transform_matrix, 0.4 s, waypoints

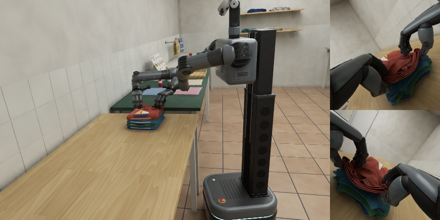R 639 -122 80, -8 47 -88, 7 88 46, 32, tips 17 22 124, 26 71 125, 6 71 124, -15 70 121. L 514 -92 82, 34 31 -89, -49 -74 -45, 32, tips 17 -23 123, 26 -71 124, 6 -71 124, -15 -70 121. Base. Camera 514 1440 586, -2 -94 -33, -100 5 -7
right matrix: -0.994 0.069 -0.084 0.639 0.022 0.885 0.466 -0.122 0.106 0.461 -0.881 0.080; gripper: 0.032; thumb: 0.017 0.022 0.124; index: 0.026 0.071 0.125; middle: 0.006 0.071 0.124; ring: -0.015 0.070 0.121
left matrix: 0.799 -0.494 0.343 0.514 -0.593 -0.743 0.310 -0.092 0.103 -0.451 -0.887 0.082; gripper: 0.032; thumb: 0.017 -0.023 0.123; index: 0.026 -0.071 0.124; middle: 0.006 -0.071 0.124; ring: -0.015 -0.070 0.121
base: 0.000 0.000 0.000

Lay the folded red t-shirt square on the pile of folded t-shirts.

right matrix: -0.994 0.071 -0.089 0.638 0.027 0.909 0.415 -0.125 0.110 0.410 -0.905 0.080; gripper: 0.030; thumb: 0.017 0.024 0.124; index: 0.025 0.070 0.125; ring: -0.015 0.071 0.121
left matrix: 0.796 -0.513 0.321 0.513 -0.596 -0.758 0.267 -0.095 0.107 -0.404 -0.909 0.082; gripper: 0.027; thumb: 0.017 -0.027 0.123; index: 0.026 -0.070 0.124; middle: 0.006 -0.069 0.124; ring: -0.015 -0.066 0.121
